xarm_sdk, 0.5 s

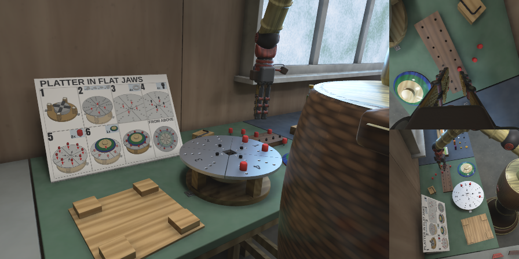R 681 -263 946, -2 1 -100, 96 -28 -2, 28. Camera -98 412 1202, 85 -43 -32, -44 -90 3
arm.set_servo_cartesian([681.4, -263.1, 946.3, -178.6, -0.3, 73.5])
arm.set_gripper_position(182)

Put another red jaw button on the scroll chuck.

arm.set_servo_cartesian([698.2, -278.3, 884.9, -179.4, -0.2, 70.2])
